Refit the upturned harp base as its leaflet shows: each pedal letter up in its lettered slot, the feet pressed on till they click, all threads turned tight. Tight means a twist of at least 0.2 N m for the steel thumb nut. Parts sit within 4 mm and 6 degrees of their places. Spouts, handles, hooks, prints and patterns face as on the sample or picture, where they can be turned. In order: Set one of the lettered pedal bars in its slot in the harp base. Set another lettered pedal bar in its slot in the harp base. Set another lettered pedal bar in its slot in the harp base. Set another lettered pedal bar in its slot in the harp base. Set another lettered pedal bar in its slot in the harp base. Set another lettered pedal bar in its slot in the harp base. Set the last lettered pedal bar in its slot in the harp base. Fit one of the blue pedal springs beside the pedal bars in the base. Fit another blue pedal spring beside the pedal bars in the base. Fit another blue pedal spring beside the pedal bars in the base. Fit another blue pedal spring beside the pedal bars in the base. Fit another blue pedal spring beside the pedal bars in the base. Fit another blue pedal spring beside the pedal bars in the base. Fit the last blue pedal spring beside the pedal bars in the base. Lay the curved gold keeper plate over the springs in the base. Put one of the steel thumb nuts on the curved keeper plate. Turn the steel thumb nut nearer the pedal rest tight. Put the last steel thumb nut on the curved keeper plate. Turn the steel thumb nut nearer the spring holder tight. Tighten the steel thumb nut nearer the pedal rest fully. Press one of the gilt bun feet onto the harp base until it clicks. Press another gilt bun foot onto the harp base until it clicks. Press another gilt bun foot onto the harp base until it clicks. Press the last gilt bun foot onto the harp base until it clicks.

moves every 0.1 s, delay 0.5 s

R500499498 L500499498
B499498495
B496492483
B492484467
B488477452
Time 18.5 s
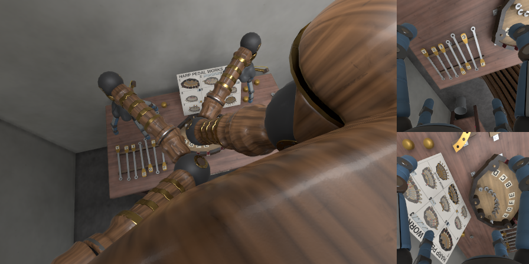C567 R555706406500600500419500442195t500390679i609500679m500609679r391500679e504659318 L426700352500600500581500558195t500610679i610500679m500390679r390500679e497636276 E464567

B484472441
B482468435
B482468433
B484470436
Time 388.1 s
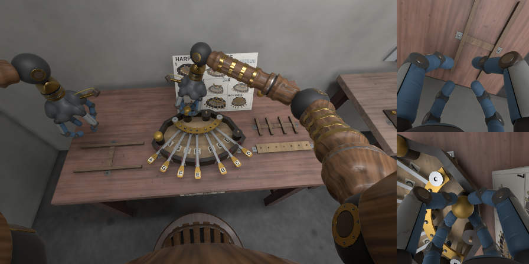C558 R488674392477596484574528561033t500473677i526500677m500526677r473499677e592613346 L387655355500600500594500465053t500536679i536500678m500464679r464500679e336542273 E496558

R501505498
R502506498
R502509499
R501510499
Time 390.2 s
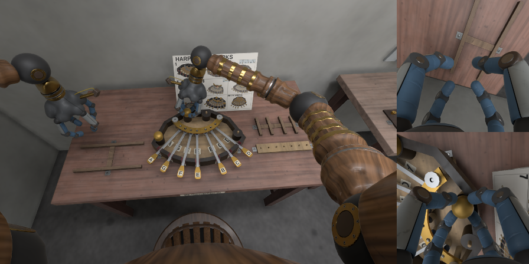C558 R488677392477596484574528561033t500473677i526499677m500526677r473499677e592615344 L387655355500600500593500465053t500536679i536500678m500464679r464500679e336542273 E496558

hold
Rt500499500m499501500
R501499499500500498500
R501499498502500497500m500501500
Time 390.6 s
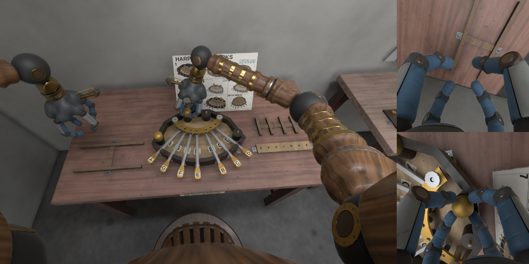C558 R488677392477596484574528561038t500471678i529499678m500528678r471499678e591615345 L387655355500600500593500465053t500536679i536500678m500464679r464500679e336541273 E496558

R500498498504500495500t500499501i502501501m500503501r498500501
R500498498506500491500t500498501i503501502m500504501r497501501
R499498497507500489500t500498501
R499498497507500489500t500498501e486485511
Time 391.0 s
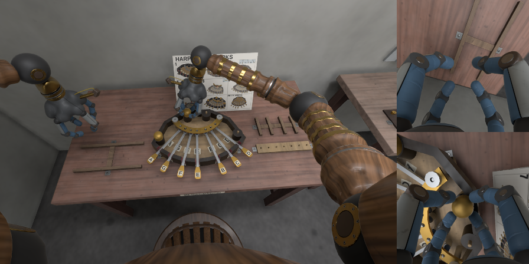C558 R488677392477596484574528561041t500469677i531499677m500530677r469499677e591615345 L387655355500600500594500465053t500536679i536500678m500464679r464500679e336542273 E496558

R500498498506500491500i501500501m500502501r499500501
R501498498505500493500
R501499498503500496500i501500500
hold
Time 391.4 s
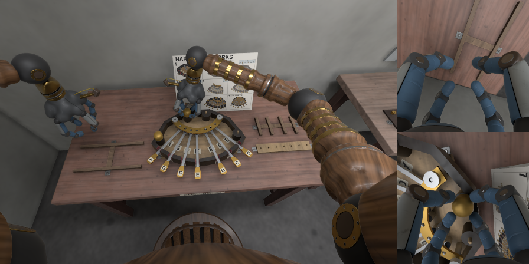C558 R488677392485598489576518562045t500468678i532499677m500532678r467499678e589613347 L387655355500600500593500465053t500536679i536500678m500464679r464500679e336542273 E496558

R501499499
Rt500503500i497500500m500497500r503500500
Rt500505500i495500500m500495500r505500500
Rr506500500
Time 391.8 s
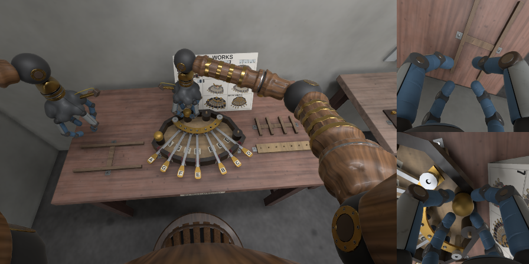C558 R489677392499600498578502563049t500466679i534500679m500534679r466500679e585608350 L387655355500600500594500465053t500536679i536500678m500464679r464500679e337541273 E496558

Rt500505500i495500500m500495500r506500500
Rt500502500i495500500m500495500r506500500
Rt500499500i500501500m500495500r501500500
Rt500509496i487500494m500487494r514500493
Rt500520490i473500485m500474485r527500484
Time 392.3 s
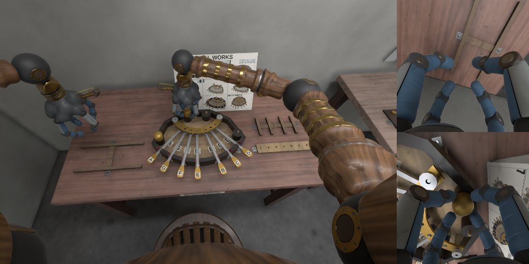C558 R488677392501600499578500563045t500468679i532500679m500533679r468500679e584607350 L387655355500600500593500465053t500536679i536500678m500464679r464500679e337541273 E496558

Rt500527485i463500477m500465477r537500476
hold
hold
R501500499t500528483i461500474m500462474r539500474
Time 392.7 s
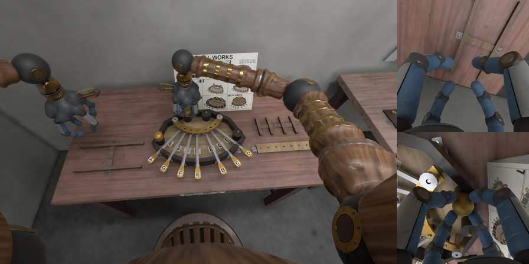C558 R488676392500600499578500563039t500470679i530500680m500529680r471500680e584607351 L387655355500600500594500465053t500536679i536500678m500464679r464500679e337541274 E496558

R501501499t500529482i460500472m500461473r540500472
R500503499m500461472
R500505499
R501507499
R501509499
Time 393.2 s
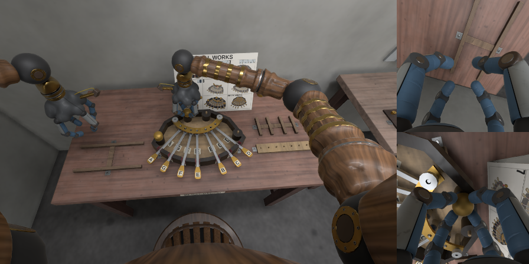C558 R488677392500600499578500563035t500473678i528500678m500527678r474500678e584607350 L387655355500600500594500465053t500536679i536500678m500464679r464500679e337541273 E496558

R501511499
R501513499
R501516499
R502518499
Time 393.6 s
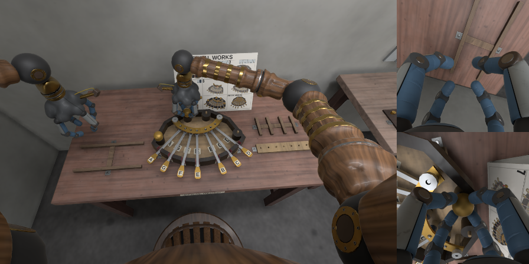C558 R488677392500600499578500563034t500473678i528500678m499527678r474500678e584608351 L387655355500600500594500465053t500536679i536500678m500464679r464500679e336542274 E496558

R501500500500500500500
hold
L501499500
R501501499
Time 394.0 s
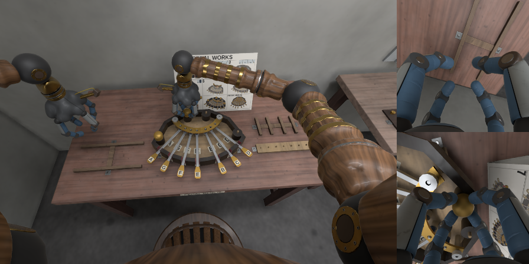C558 R488678392500600500578500563034t500473678i527501677m499527677r473500678e584608351 L387655356500600500593500465053t500536679i536500678m500464679r464500679e336542275 E496558

hold
hold
R501500499
R501499499
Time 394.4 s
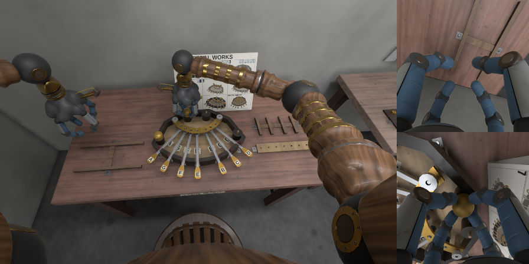C558 R488677392500600499578501563034t500473678i527501677m499527677r473500678e584608350 L387655355500600500593500464053t500536679i536500678m500464679r464500679e337542274 E496558

hold
hold
R501497499
R501496499
hold
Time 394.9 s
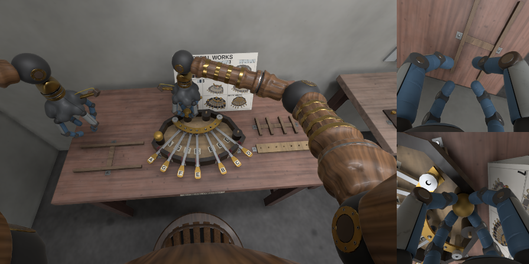C558 R488677392500600499578501563034t500474677i527501677m499527677r473500678e584609350 L387655355500600500594500465053t500536679i536500678m500464679r464500679e336542274 E496558

hold
R501499499
hold
hold
hold
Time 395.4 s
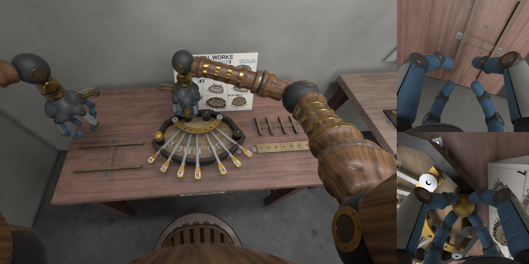C558 R488677391500600499578500563034t500474678i527501677m499527677r474500678e584608350 L387655355500600500593500465053t500536679i536500678m500464679r464500679e337541273 E496558

Rt500524486i465499478m501465478r536500477
Rt500510495i484500493m500484493r516500492
Rt500499500i500500501m500500501r500500501
Rt500499500i501500500m500501500r499500500
Rt500499499i501500499m500501499r499500499
Rt500499500i501500499m500501499r499500499
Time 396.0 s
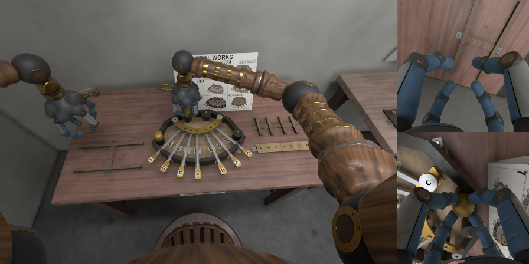C558 R488677391500600499578500563034t500474678i527501677m499527677r474500678e584609350 L387655355500600500594500465053t500536679i536500678m500464679r464500679e336542273 E496558

Rt500496499i504500499m500504499r496500499
Rt500493500i507500500m501506500r493500500
Rt500494501i506499501
Ri503499501r496500501
R501498499t500497501i502499501m500503501r497500501
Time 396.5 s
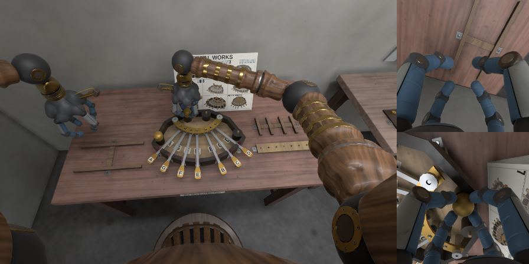C558 R488677391500600500578500563040t500471678i530501678m499530678r471500678e584608350 L387655355500600500594500465053t500536679i536500678m500464679r464500679e336542274 E496558

R501492499
R502483499
R512477500500496500500i501500500
R525476501500490500500
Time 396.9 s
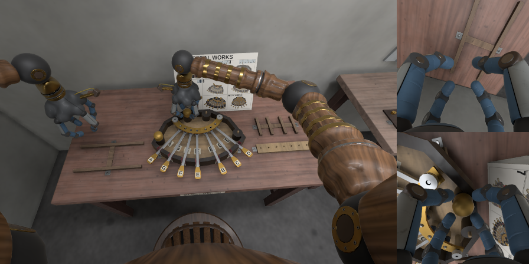C558 R488677391500600500578500563052t500464678i536500678m500535678r465500678e584609350 L387655355500600500593500465053t500536679i536500678m500464679r464500679e337542273 E496558

R537483501500486500500e530487497
R546491502500484500500e536490493
R551497503499484500500e539495488
R552501503499486500500e538497485
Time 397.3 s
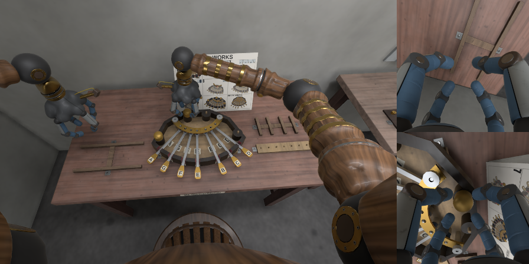C558 R489672391500600500577500564056t500462679i537500679m500537679r463500679e585607350 L387655355500600500593500465053t500536679i536500678m500464679r464500679e337542273 E496558

R552503504500486500500e538496483
R552504504500484500500e537495482
R552504503500483500500e535496481
R552504503500483501500e534495480
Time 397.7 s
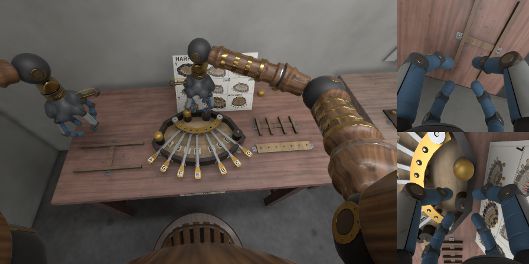C558 R505666393500600500561500579056t500462679i538500679m500537679r463500679e598602349 L387654355500600500593500465053t500536679i536500678m500464679r464500679e336541274 E496558

R553504502500482500500e532495479
R553504503500482500500e529494479
R552504504500483500500e527492480
R552504503500483500500e526493479
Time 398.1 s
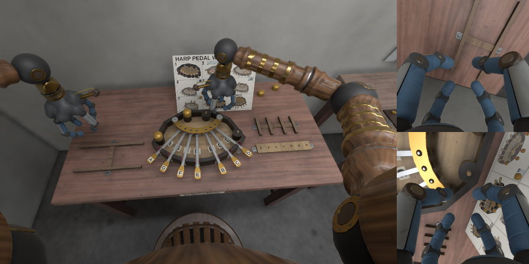C558 R528668395499600500541500591056t500462679i538500679m500537679r463500679e616601341 L387655355500600500593500465053t500536679i536500678m500464679r464500679e336542273 E496558

R552504503500482500500e524494479
R552505504500482500500e522492480
R550505508501483500500
R547505511501483500500
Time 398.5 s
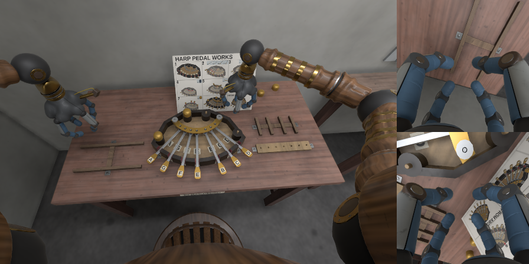C558 R550670396498600500515500599056t500462679i538500679m500537679r463500679e631599331 L387655355500600500593500465053t500536679i536500678m500464679r464500679e336542273 E496558

R541506515501482501500
R535507520501482500500e501493502
R528507525501482500500
R522507529501482500500
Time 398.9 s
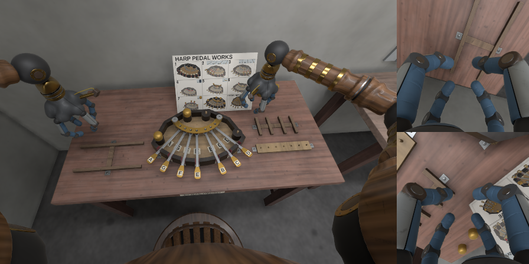C558 R573672399498600500488500599056t500462679i538500679m500537679r463500679e642596321 L387654355500600500593500465053t500536679i536500678m500464679r464500679e336542274 E496558

R515508533501482500500
R508509537502482500500
R502510542502484500500e468498534
R500511547502487499500e460498538
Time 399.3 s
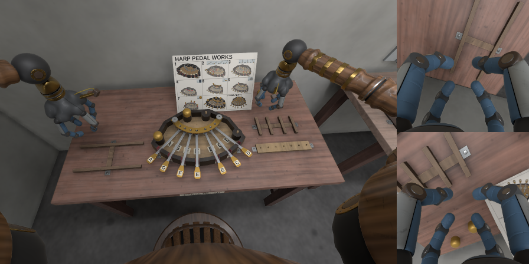C558 R590675407496600500462498592056t500462679i538500679m500537679r463500679e646593317 L387654355500600500594500465053t500536679i536500678m500464679r464500679e336542274 E496558

R498511547502489499500e454501538
R497513543502490499500e451503536
R498513531502493499500
R499512516502496499500
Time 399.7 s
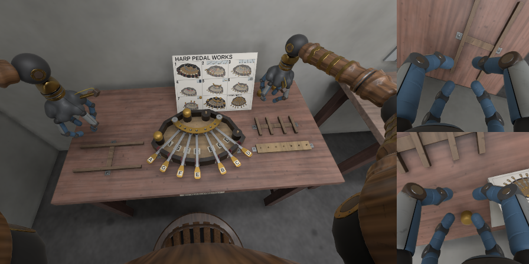C558 R596680422495600500438497579056t500462679i538500679m500537679r463500679e639593324 L387654355500600500593500465053t500536679i536500678m500464679r464500679e336542274 E496558

R500508505
hold
R500500499501500500500
hold
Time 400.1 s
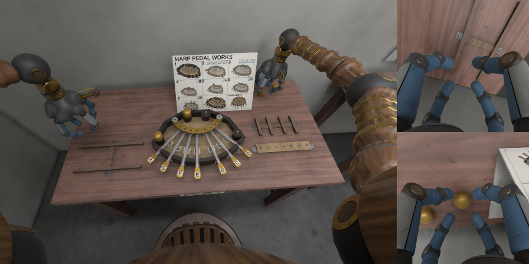C558 R596685442495600499426497567056t500462679i538500679m500538679r463500679e622592340 L387655355500600500593500465053t500536679i536500678m500464679r464500679e336541273 E496558

hold
hold
hold
R500498498
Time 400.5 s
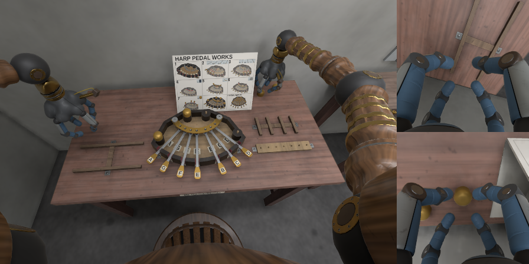C558 R596688445495600501424496565056t500462679i538500679m500538679r463500679e615594343 L387654355500600500593500465053t500536679i536500678m500464679r464500679e336541273 E496558

R499498498
hold
hold
R500506498
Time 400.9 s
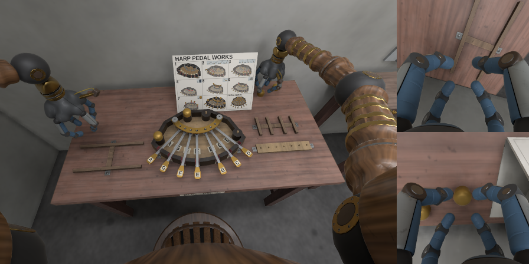C558 R596688445495600501424496565056t500462679i538500679m500538679r463500679e615594343 L387654355500600500593500465053t500536679i536500678m500464679r464500679e336541273 E496558

R500512498
R500515499499500501500
R501514499
R501513499
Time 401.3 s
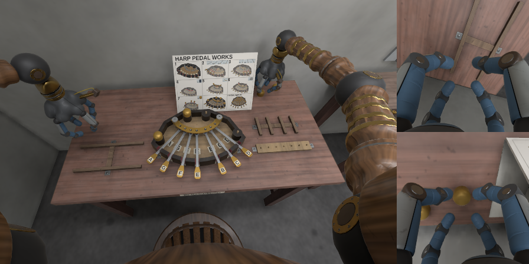C558 R595688445495600501424496565056t500462679i538500679m500538679r463500679e616594343 L387654355500600500593500465053t500536679i536500678m500464679r464500679e336541273 E496558

R500512499
R500507498
hold
hold
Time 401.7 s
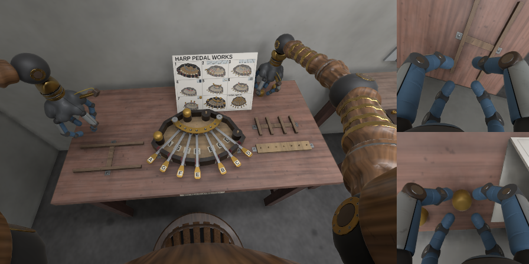C558 R595694445494600500424496565056t500462679i538500679m500538679r463500679e613596344 L387654355500600500594500465053t500536679i536500678m500464679r464500679e336541273 E496558

Rt500503500i497500500m500497500r503500500
Rt500505500i495500500m500495500r505500500
Rt500505500m500495500r505500500
Rt500505500i495500500m500495500r505500500
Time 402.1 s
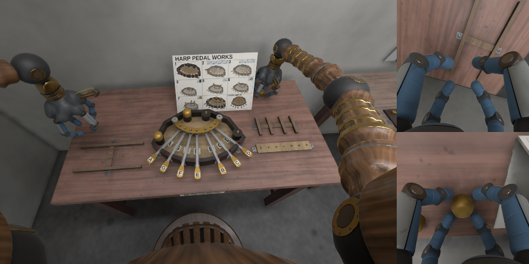C558 R595698444494600500424496565056t500462679i538500679m500538679r463500679e610599344 L387654355500600500593500465053t500536679i536500678m500464679r464500679e336541273 E496558

Rt500505500i495500500m500495500r505500500
Rt500505500i495500500m500495500r505500500
Rt500505500i495500500m500495500r506500500
Rt500501500i498500500m500499500r501500500
Rt500504498i494500497m500494497r506500497
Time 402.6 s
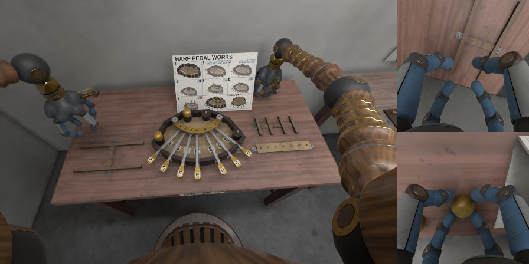C558 R595698445495600500424496565048t500466679i534500679m500534679r466500679e610599344 L387654355500600500593500465053t500536679i536500678m500464679r464500679e336541273 E496558

Rt500507496i488500494m500488494r512500494
Rt500511495i485500492m500484492r516500492
Rt500510495
hold
hold
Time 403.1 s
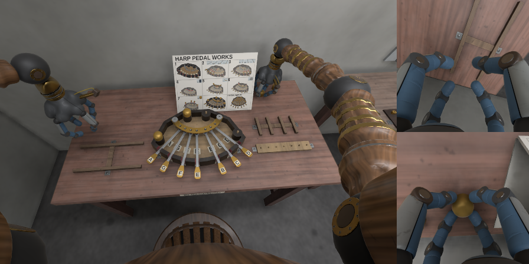C558 R595698445495600500424496565039t500471679i529500679m500529679r471500680e610599344 L387654355500600500593500465053t500536679i536500678m500464679r464500679e336541273 E496558

R500491498
R501483496
R507477484501501500500e526489490
R513475471500502500500
R518475461500503500500
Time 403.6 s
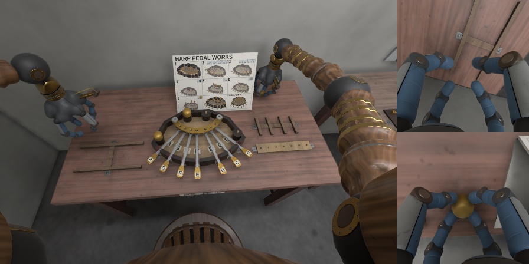C558 R595698445495600500424496565036t500472678i528500678m500528678r472500679e610599344 L387654355500600500593500465053t500536679i536500678m500464679r464500679e336541273 E496558

R516478457500504501500
R501480457499506501500e534496471
R484482459499506501500e524495479
R468485466499506500500e512497489
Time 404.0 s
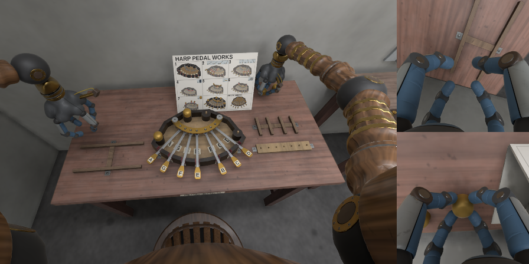C558 R597691440495600501425496566036t500472678i528500678m500528678r472500679e618596341 L387655355500600500593500465053t500536679i536500678m500464679r464500679e336542273 E496558

R459488473499505500500e502500498
R452491479499504501500e494502506
R451492483499504501500e489502511
R451493484499504501500e486502514
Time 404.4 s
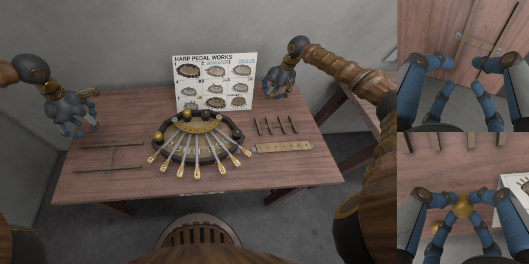C558 R599681423495600502430495571036t500472678i528500678m500528678r472500679e637594326 L387654355500600500593500465053t500536679i536500678m500464679r464500679e335542274 E496558

R451493485499504501500
R451494485499504501500
R451493486500504500500e480503518
R451493486500504500500e478502519
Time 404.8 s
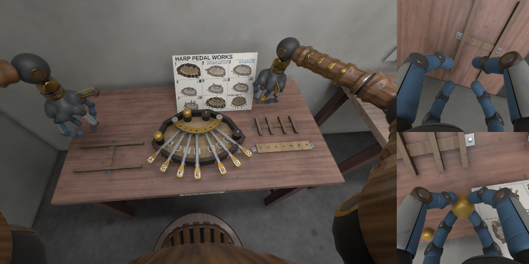C558 R582676412495600502436495576036t500472678i528500678m500528678r472500679e642592323 L387654355500600500593500465053t500536679i536500678m500464679r464500679e336542274 E496558

R451493486500504501500e477502519
R451494486500503501500e475503519
R452494486500503500500e473503519
R452494486500503501500e471503519
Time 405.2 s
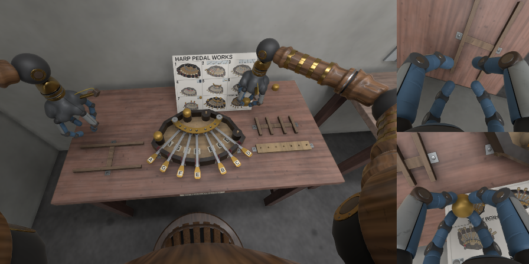C558 R560674406495600502441496580036t500472678i528500678m500528678r472500679e636594328 L387655355500600500594500465053t500536679i536500678m500464679r464500679e336542274 E496558

R452495486500503501500e470504518
R454497486500503501500e468505518
R459499488500503501500e471505515
R473504492500502501500
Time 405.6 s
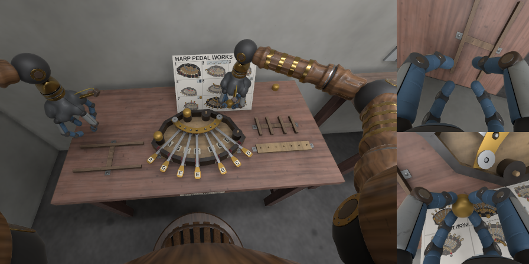C558 R538671400496600502445496584036t500472678i528500678m500528678r472500679e627594335 L387654355500600500593500465053t500536679i536500678m500464679r464500679e336542273 E496558

R488508495
R498506497500501500500
R501502499
hold
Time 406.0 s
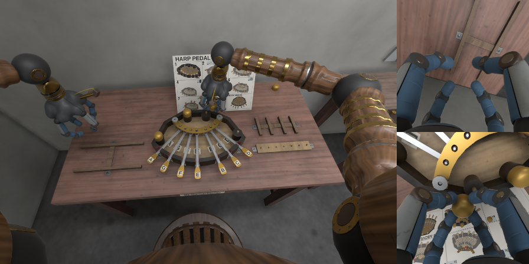C558 R517670395495600502450496586036t500472678i528500678m500528678r472500679e615596343 L387655355500600500594500465053t500536679i536500678m500464679r464500679e336542273 E496558

hold
Rt500512494i483500492m501482491r519501491
R500500499t500520489i472500484m501471483r529501482
R501501499t500524486i466500479m501465478r535500477
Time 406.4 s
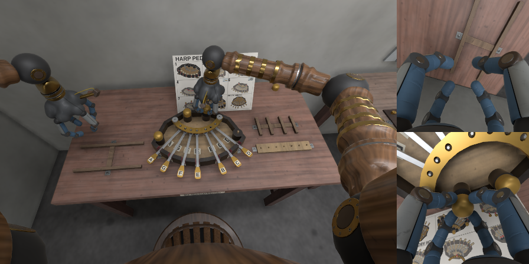C558 R512672393496600502452496587036t500472678i528500678m500528678r472500679e609598345 L387655355500600500594500465053t500536679i536500678m500464679r464500679e336542273 E496558

R501503499m500465478
R501504499
R501505499r534500479
R501505499i466500479
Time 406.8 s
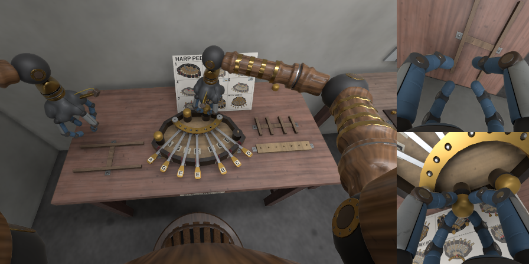C558 R512673393496600502452496587036t500473678i528500678m500528678r473500679e609598345 L387655355500600500593500465053t500536679i536500678m500464679r464500679e336542273 E496558

R501505499
R501505499
R501506499
R501505499
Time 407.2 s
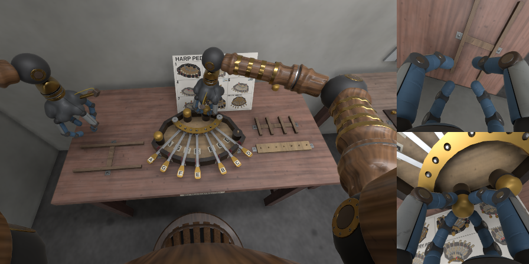C558 R512674393496600502451496587035t500473678i528500678m501528678r473501678e609599345 L387655355500600500594500465053t500536679i536500678m500464679r464500679e336542273 E496558

R501505499
R500505499
R500507499
R500509499
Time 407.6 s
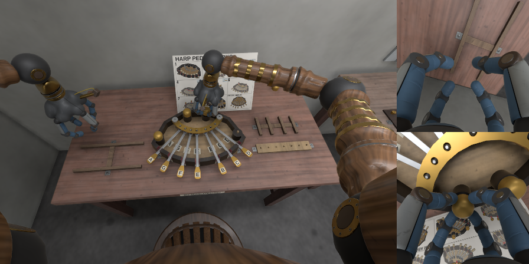C558 R512677393496600502451496587035t500473678i528500678m500528678r473501678e608600345 L387655355500600500593500465053t500536679i536500678m500464679r464500679e336542273 E496558

R500512499
R501514499
R501500500
R500499499
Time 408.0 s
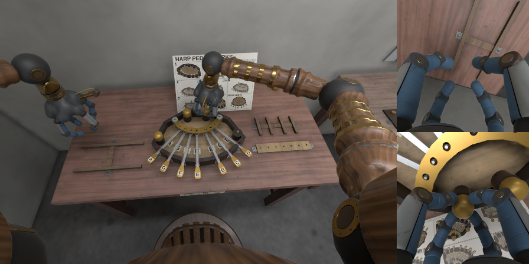C558 R512678394495600502452496587034t500474677i527500677m500528678r473501678e608601345 L387655355500600500594500465053t500536679i536500678m500464679r464500679e336542274 E496558

hold
R500500499
hold
hold
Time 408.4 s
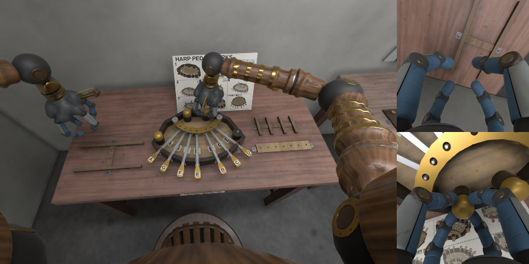C558 R512678394495600503452496587034t500474677i527500677m500528677r473501678e608602345 L387655356500600500593500465053t500536679i536500678m500464679r464500679e336542275 E496558

R500498499
R500497499
hold
hold
